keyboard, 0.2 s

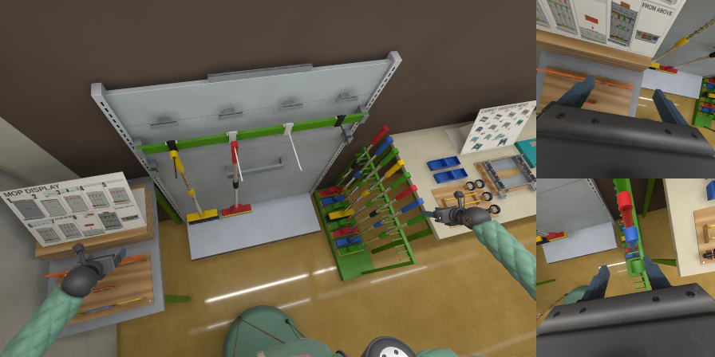R 829 1071 357, -10 91 41, 97 0 24, 60. L -497 1064 148, -12 86 49, 97 0 24, 102. Base. Camera 1355, 8 91 41, 100 -9 0

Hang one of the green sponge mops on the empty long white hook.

R> d17 f12 s13
